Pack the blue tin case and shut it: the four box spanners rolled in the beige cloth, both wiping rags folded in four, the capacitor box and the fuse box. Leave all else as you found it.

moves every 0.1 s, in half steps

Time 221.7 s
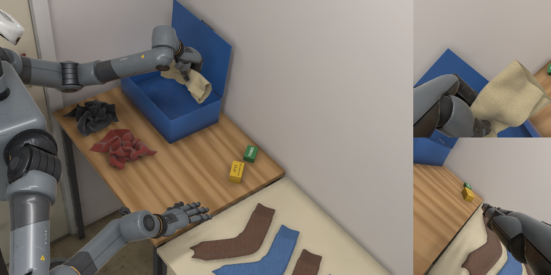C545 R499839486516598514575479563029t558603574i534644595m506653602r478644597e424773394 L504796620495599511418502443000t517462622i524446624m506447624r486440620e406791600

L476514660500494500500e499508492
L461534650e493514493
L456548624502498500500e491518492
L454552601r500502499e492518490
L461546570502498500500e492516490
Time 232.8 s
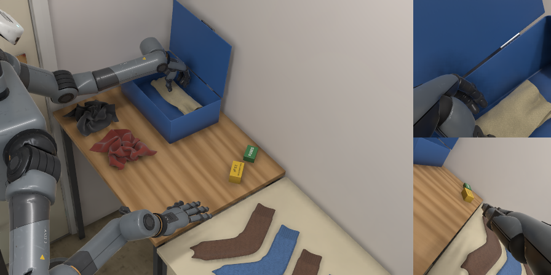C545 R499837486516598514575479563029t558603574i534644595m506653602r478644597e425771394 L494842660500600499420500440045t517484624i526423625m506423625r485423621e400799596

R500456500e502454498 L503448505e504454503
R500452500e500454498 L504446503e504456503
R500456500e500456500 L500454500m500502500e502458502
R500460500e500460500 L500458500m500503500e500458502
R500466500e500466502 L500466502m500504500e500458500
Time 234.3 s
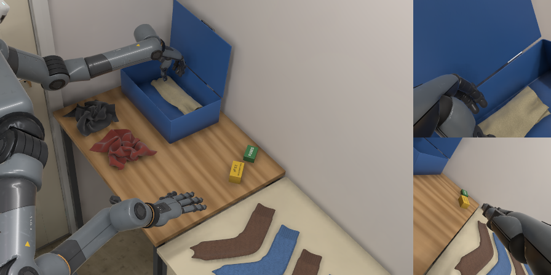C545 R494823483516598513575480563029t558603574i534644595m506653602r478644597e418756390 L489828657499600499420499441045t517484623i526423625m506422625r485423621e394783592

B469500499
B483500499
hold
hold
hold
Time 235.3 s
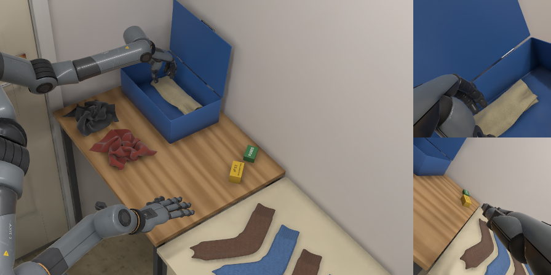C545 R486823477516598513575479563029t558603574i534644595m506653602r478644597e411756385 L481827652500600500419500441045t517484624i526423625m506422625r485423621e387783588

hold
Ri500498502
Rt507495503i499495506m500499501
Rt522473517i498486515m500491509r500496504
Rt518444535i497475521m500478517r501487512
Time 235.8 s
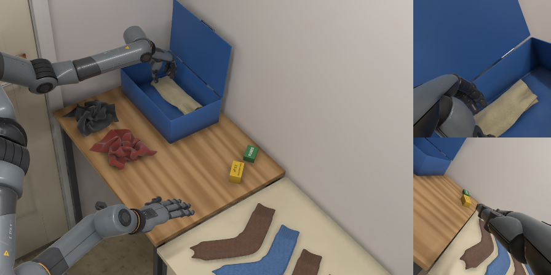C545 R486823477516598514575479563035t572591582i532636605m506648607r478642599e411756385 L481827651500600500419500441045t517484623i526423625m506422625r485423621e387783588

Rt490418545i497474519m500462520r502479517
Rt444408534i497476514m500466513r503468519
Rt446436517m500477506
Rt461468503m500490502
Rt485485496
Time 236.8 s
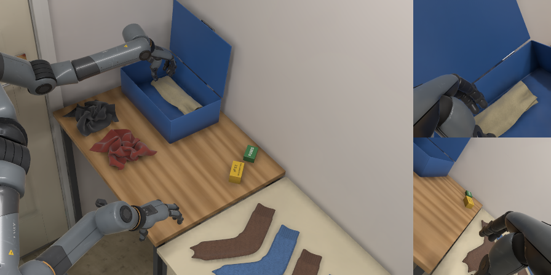C545 R485823480516598513574480565089t517494623i528598626m506601625r483601621e413756386 L480824651500600500419500441042t517482623i526424625m506423624r485424621e386784588

R489500561493484505500m500488500r501489500 L480442476t500493499i500505499m500503499
R488502567493482505500t500503500i499494499m500488500r501489500 L472448463t500502500i500499500m500501500
R488502569495482507500t499497499i499491499m500488500r501489500 L464466449500498502500
R486500567495482507500t499487498i499490500m500488500r501489500 L460482440500496502500m500500501e454536486
R486500569493480507500i499489500m500489500r501489500 L459492434e448536485
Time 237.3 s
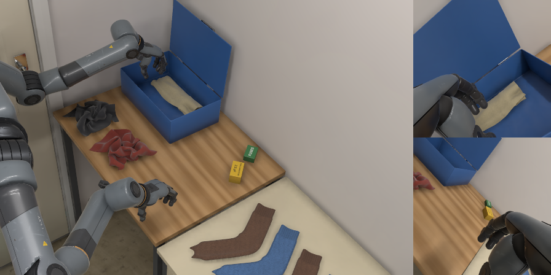C545 R481824500507599508561489578070t516495624i527582625m506581625r484582621e433758392 L471813638500600501421501439040t517481623i526425624m506424624r485424621e377792584

R484500568493482505500t500503500i500501500m500501500r500496500 L459498434498496502500e456536474
R480500568495482505500t501518501i500498499m500502499 L461500434498496502500e458532472
R472502564497484506500t500504500i500496500m500497500r500497500 L461500432500496502500e450526483
R469502561498486502500t500503499i500495500m500495500 L459498432e450522483
R465504561498486502500t500504499i500496500 L457500431498496502500e456524472
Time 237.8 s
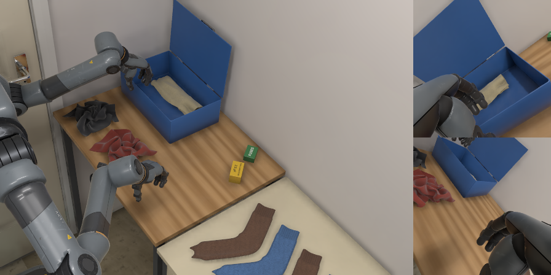C545 R474824518503600504548495587058t517502624i526576625m506576625r485576621e446767405 L460812619500600501423501437040t517481623i526425624m506425625r485424621e364800578

R463504560498486502500t500509499i500498500m500498500 L457504433
R461504560498486502500t500512500 L457506435498498502500
R463504560498486502500t500503500 L454508437500496502500e450518473
R463504558498486502500t501512499i499493499m500496499 L452512439e445514476
R461502560498486502500t500503500i500500501m500501500 L452514441500498500500e443512476
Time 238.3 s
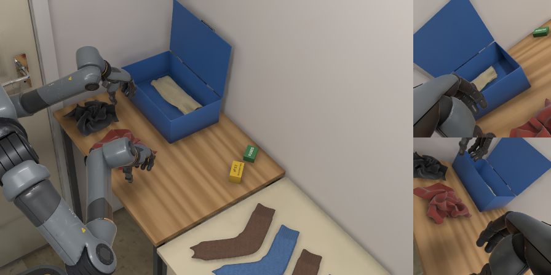C545 R463826534501600502536498593040t517516623i526572624m506573624r485575621e452778419 L447814602500600501425501434040t517481623i526425624m506425625r485424621e351806569

R466502553498488502500t500502500i500501500m500501500 L456510448498498500500e450506483
R474502542498492502500t499501500 L467508458498498502500e464504485
R485502526498496502500 L481506472
R494500509500498500500
hold
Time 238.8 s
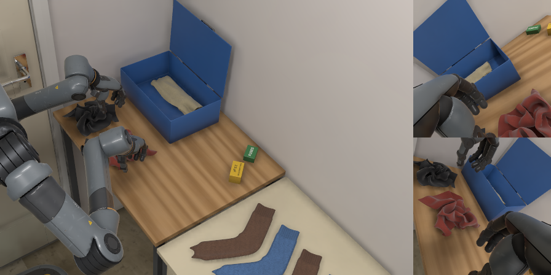C545 R459826542500600500531500595040t517518623i526575625m506575624r485575621e455782429 L441816594500600500426500433040t517481623i526425624m506425625r485424621e342807565

hold
R500500500
hold
R500502502
R496512509500506500500
R490524521500512500500
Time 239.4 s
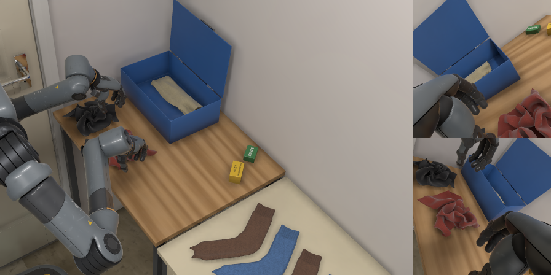C545 R458827543500600500533500595040t516518623i526575625m506575624r485575621e454783430 L441816594500600500426500433040t517481623i526425624m506425625r485424621e342807565

R485536530500516500500
R481542537500520500500
R479546541500522500500
R481544539500520498500
R485536530500516498500
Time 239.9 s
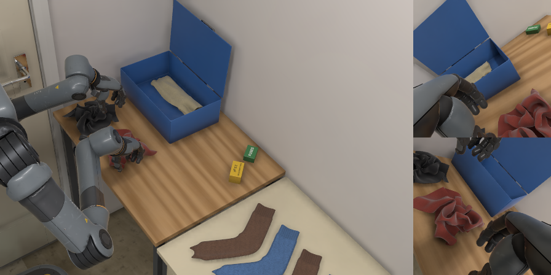C545 R454838553500600499549501587040t516518623i526575625m506575624r485575621e446794441 L441816595500600500426500433040t517481623i526425624m506425625r485424621e342807566

R488524520502512500500
R494512511502506500500
hold
hold
hold
hold
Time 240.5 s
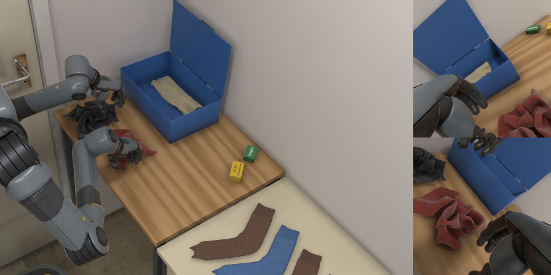C545 R452842556500600500554500584040t516518623i526575625m506575624r485575621e444797445 L441816594500600500426500433040t517481623i526425624m506425625r485424621e342807565

R497504506500506500500t500496500i500504500m500504500r500504500
R494508513500512500500t500495500i500505500m500505500r500505500
R490512521500518500500
R488514524500520500500e482514533
R485514526500522498500e481512537
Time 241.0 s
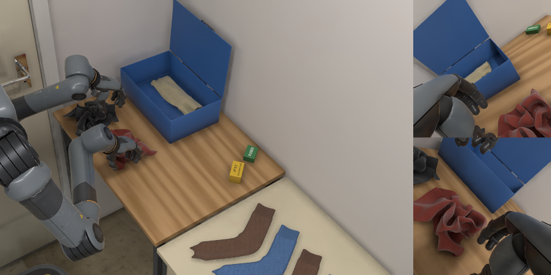C545 R451844559499600500562500578049t516514623i526579625m506580624r484580621e440800450 L441816594500600500426500433040t517481623i526425624m506425625r485424621e342807565

R488514524500522498500
R488518522500522500500
R488522520500518500500
R491526515500510500500
R496530509
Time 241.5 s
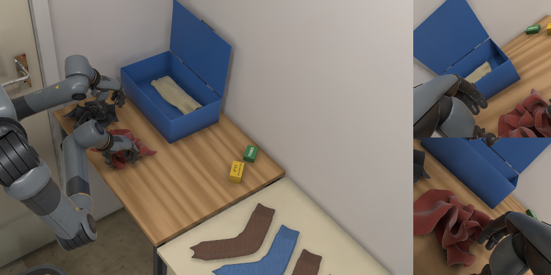C545 R447849565500600500576500565050t516514623i527579625m506580624r484580621e434803459 L441816594500600500426500433040t517481623i526425624m506425625r485424621e342807565

R497532506
R497530504
R500526502
R500520500 L498500500
hold
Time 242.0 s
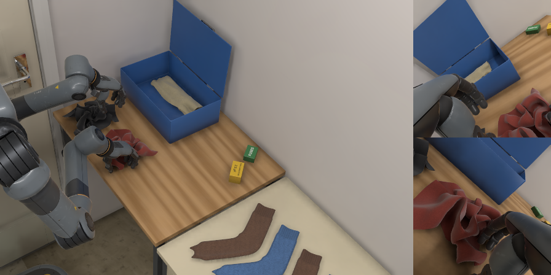C545 R447857567500600500576500565050t516514623i527579625m506580624r484580621e433803460 L440816594500600500426500433040t517481623i526425624m506425625r485424621e342807565

hold
hold
Rt500504500i500497500m500497500r500497500
Rt500506500i500495500m500495500r500495500
hold
Rt500504500i500495500m500495500r500495500
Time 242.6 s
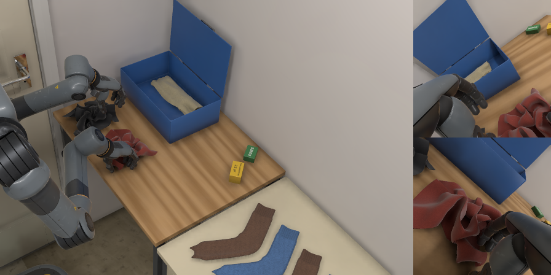C545 R447858567500600500576500565041t516519623i526576625m506576624r485576621e433803460 L440816594500600500426500433040t517481623i526425624m506425625r485424621e342807565

Rt500503500i500495500m500495500r500495500
Rt500503500i500495500m500495500r501494500
Rt500503500i500495500m500495500r501494500
Rt500503500i500495500m500495500r501494500
Rt500503500i500495500m500495500r501494500
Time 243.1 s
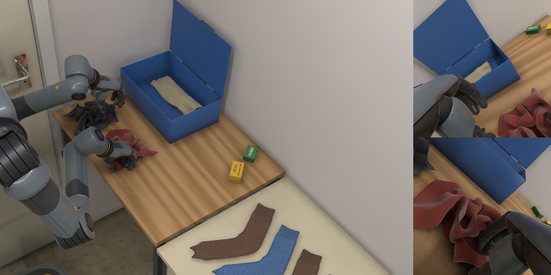C545 R447858567500600500576500565029t517523623i526569625m506568624r486567621e433803460 L440816594500600500426500433040t517481623i526425624m506425625r485424621e342807565

Rt500504500i500495500m500495500r501494500
Rt500504500i500495500m500495500r501494500
R500502500t500504500i500495500m500495500r501494500
Rt500504500i500495500m500495500r501494500
Rt500504500i500495500m500495500r501494500
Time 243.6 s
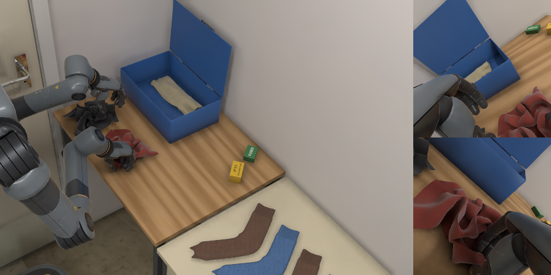C545 R447858567500600500576500565017t517528623i525562625m506560625r486558621e433803460 L440816594500600500426500433040t517481623i526425624m506425625r485424621e342807565

Rt500504500i500495500m500495500r501494499
Rt500504500i499495500m500495500r501494499
Rt500505500i499494500m500495500r501494500
Rt500505500i499494500m500495500
Rt500505500i499494500m500495500r500496500
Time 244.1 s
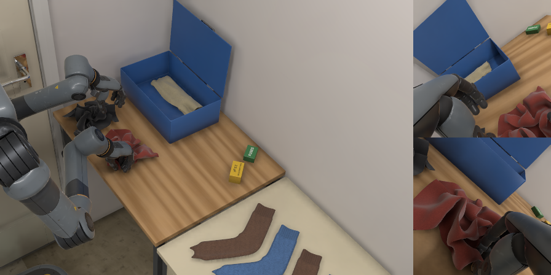C545 R447857567500600500576500565004t516533624i524555625m506553625r487549621e433803460 L440816594500600500426500433040t517481623i526425624m506425625r485424621e342807565

Rt500505500i499493499m500495500
Rt500506500i499493499m500494500
Rt500504499i500495498m500497499
Rt501515496i499491497m500495497
Rt503526490i499486494m500491495
Rt504534485i499482491m500489494
Rt504533486
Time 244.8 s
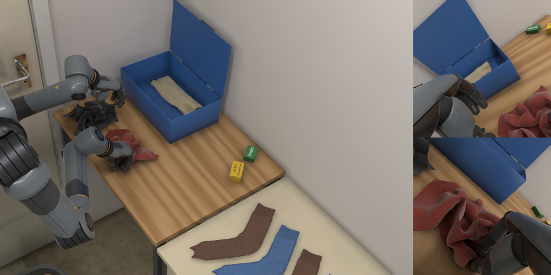C545 R447858567500600500576500565000t516535624i524549625m506551626r487547621e433803460 L440816594500600500426500433040t517481623i526425624m506425625r485424621e342807565

hold
hold
R500500498 L500502500
R503494496 L496508499
R505484493 L490514498
R509478485 L485520495500502500500
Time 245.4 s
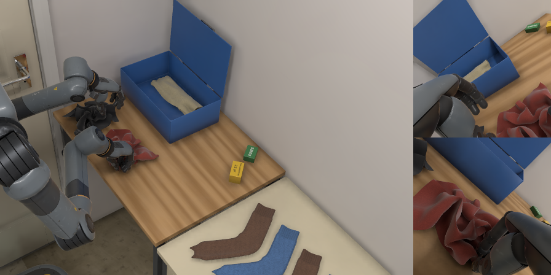C545 R448855565500600500576500565000t516536624i524550625m506551626r487547621e433803459 L439818594500600500425500433040t517481623i526425624m506425625r485424621e340807565

R512474480 L481526495500504500500
R515480472 L477530494500504500500
R516490468500498500500e514494468 L478530496500504500500
R518496467e515492464 L478530496500504500500
R518494467500498500500 L478530496500504500500
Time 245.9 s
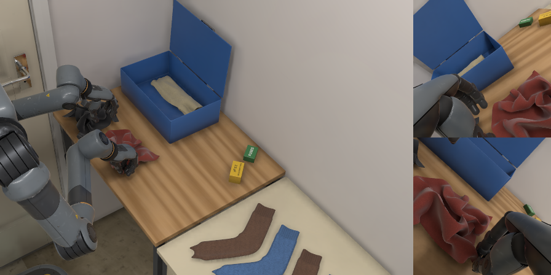C545 R451852558500600500576500565000t516536624i524550625m506551626r487547621e436802451 L434826593500600499423499436040t517481623i526425624m506425625r485424621e331806562

R518494467 L479530494
R518494467500498500500 L479528494500504500500
R516494464 L478528496
R516496466 L478528496500504500500
R515496472 L482524497
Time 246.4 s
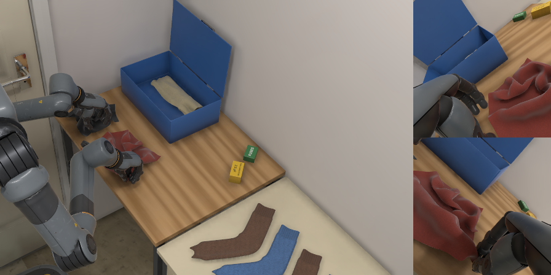C545 R456850549500600500575500566000t516536624i524550625m506551626r487547621e437800442 L428834592500600499421499439040t517481623i526425624m506425625r485424621e322805559

R510496479500498500500 L486518498
R506498489
L498504500
hold
hold
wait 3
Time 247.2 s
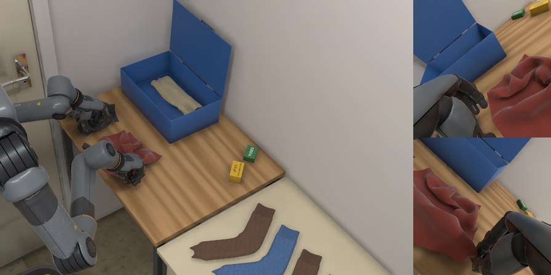C545 R458850546500600500574500567000t516536624i524550625m506551626r487547621e437799439 L426836591500600499421499439040t517481623i526425624m506425625r485424621e320804558

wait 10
R507502495 L505502495500502500500
R516502491 L508504489500504500500
R523504486 L513504484500506498500
R527504483e515488484 L518506481500508498500
R530504481 L518506481500508500500
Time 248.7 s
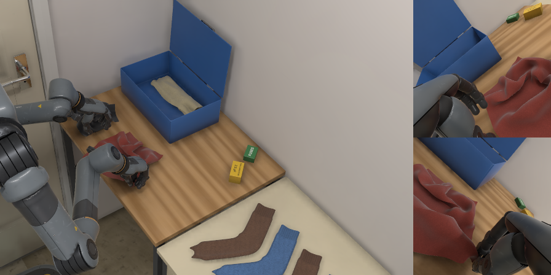C545 R461850544500600500574500567000t516536624i524550625m506551626r487547621e439797436 L428837589500600500418500442040t517481623i526425624m506425625r485424621e321805559

R532504481 L518506481500508500500
R532504481 L518508479500508500500
R530502479 L518508479500506500500
R528502479 L518506479500506500500
R528502479500502500500 L518506481500508500500
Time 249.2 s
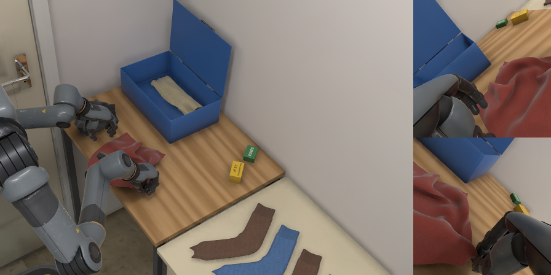C545 R470851538500600500574500567000t516536624i524550625m506551626r487547621e442794432 L433839583500600500415500448040t517481623i526425624m506425625r485424621e325806559

R527502476 L518506481500508500500e510500510
R527502476500502500500 L518506479500506500500
R529500477500502500500 L518506481500506500500
R527502476500502500500 L518508481498508500500
R527502476500502500500 L518508479498508500500
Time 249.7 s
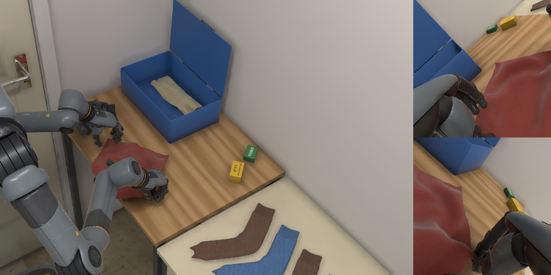C545 R477852532500600500575500566000t516536624i524550625m506551626r487547621e443791427 L438841578500600500411500454040t517481623i526425624m506425625r485424621e328806560

R527500476500502500500 L518506481500508500500
R522500480 L513504484
R515500486500502500500 L510504488500504500500
R508500491
hold
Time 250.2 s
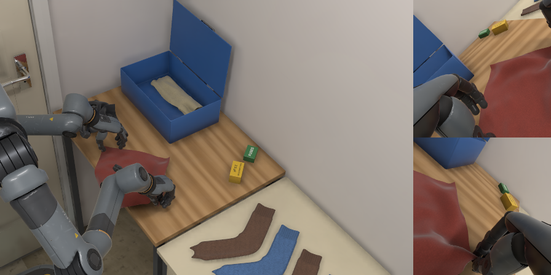C545 R483852527500600500576500565000t516536624i524550625m506551626r487547621e443789424 L442842573499600500409499459040t517481623i526425624m506425625r485424621e331807560

hold
hold
hold
L514500500t500502501i500498501m500498500r500498500
L530500503
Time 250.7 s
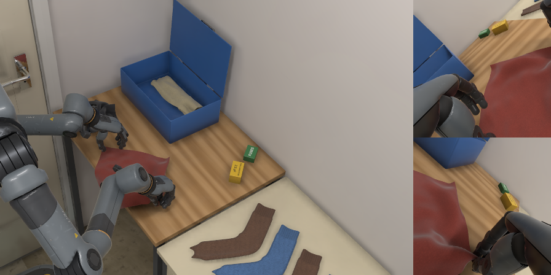C545 R483852526500600500576500565000t516536624i524550625m506551626r487547621e443789424 L442842573500600500409499459040t517481623i526425624m506425625r485424621e332807560

L544500504i500499500
L554500505
L558500506
L558500506e554496528
L558498506e552490542
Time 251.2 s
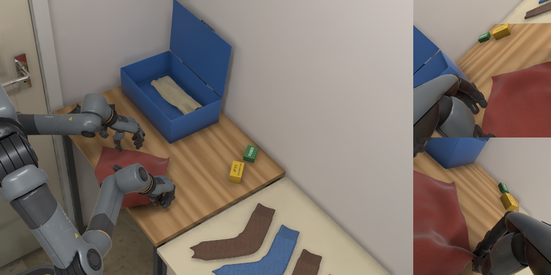C545 R483852526500600500576500565000t516536624i524550625m506551626r487547621e443789424 L458842575499600500409499459044t517483624i526423624m506423625r485423621e346807564

L557498508e554490530
L560500507e553488522
L558502504498500498500e551482531
L558506506e550482527
L555512508e551484513
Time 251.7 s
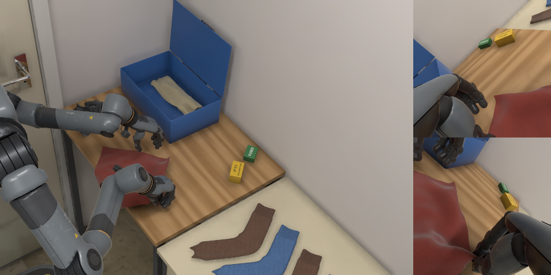C545 R483852526500600500576500565000t516536624i524550625m506551626r487547621e443789424 L474843576499600500409499459044t517483624i526423624m506423625r485423621e361803572

L555514508e551478519
L553516509e550474525
L543514510e541476523
L531510508e531478520
L515506505e516488513
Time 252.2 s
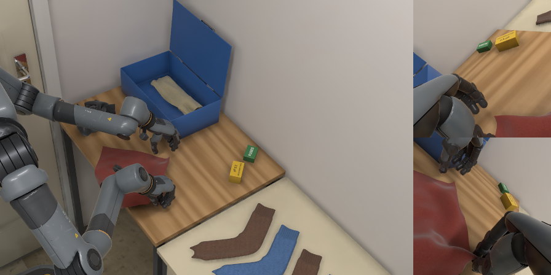C545 R483852527500600500576500564000t516536624i524550625m506551626r487547621e443789424 L487847579499600500409499459044t517483624i526423624m506423625r485423621e374797578

L504502501
hold
hold
hold
L500506498
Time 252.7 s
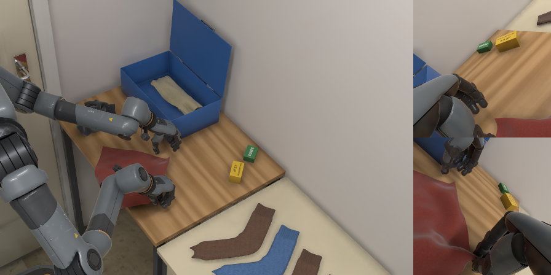C545 R483852527500600500576500565000t516536624i524550625m506551626r487547621e443789424 L487847579500600500409500459044t517483624i526423624m506423625r485423621e374796578

L501512494
L502520490
R500500500 L502524490
L501526492e506496503
L499528496e506492513
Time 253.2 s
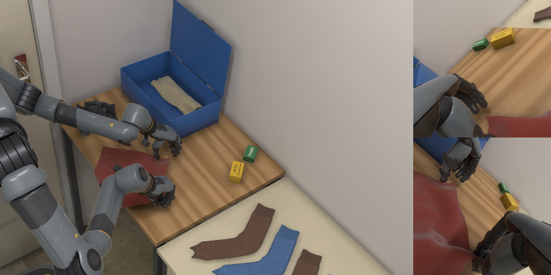C545 R483852526500600500576500565000t516536624i524550625m506551626r487547621e443789424 L488853577500600500409500459044t517483624i526423624m506423625r485423621e375796577

L498522500e502494511
L498516500
L500508500
hold
hold
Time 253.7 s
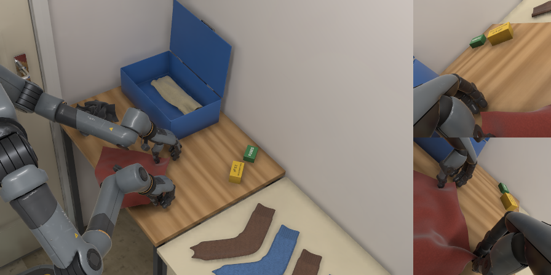C545 R483852527500600500576500565000t516536624i524550625m506551626r487547621e443789424 L487857577500600500409500459044t517483624i526423624m506423625r485423621e376796578

hold
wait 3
Lt500498500m500501500r500501500
Lt500494500i500505501m500505500r500505500
Li500505501
Lt500494500i500505500m500505500r500505500
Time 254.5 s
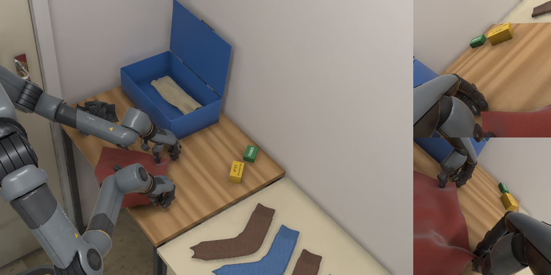C545 R483852527500600500576500565000t516536624i524550625m506551626r487547621e443789424 L487857577500600500409500459038t517480624i526425625m506425625r485425621e376796578

Lt500495500i499507500m500505500r500505500
Lt500495500i499507500m500505500r500505500
Lt500495500i499506500m500506500r500505500
Lt500495500i499507500m500506500r500505500
Lt500494500i499507500m500506500r500505500
